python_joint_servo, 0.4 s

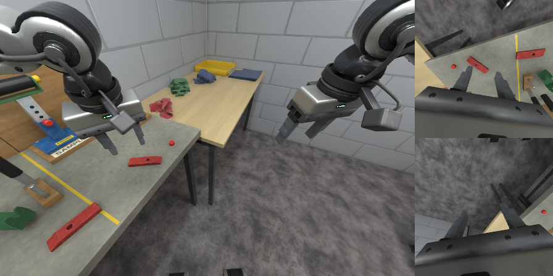R joints 112 65 -89 127 -78 95 -127, 360 -230 197, 18 3 -98, -17 98 0, 74. L joints 120 47 -102 124 -77 90 -75, 366 171 183, 15 9 -98, -50 87 0, 50. Torso joints 392. Base. Head -3 42. Camera 123 -4 412, 74 -4 -67, -5 -100 0
right.servo_j([1.956, 1.128, -1.551, 2.214, -1.358, 1.652, -2.212])
right.gripper.move(0.074)
left.servo_j([2.101, 0.819, -1.776, 2.166, -1.343, 1.574, -1.314])
left.gripper.move(0.050)
torso.move(0.392)
base.move(0.000, 0.000, 0.000)
head.move(-0.053, 0.733)

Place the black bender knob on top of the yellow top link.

right.servo_j([1.957, 1.127, -1.551, 2.215, -1.357, 1.652, -2.209])
left.servo_j([2.102, 0.821, -1.776, 2.169, -1.343, 1.574, -1.314])
base.move(0.113, 0.001, 0.016)
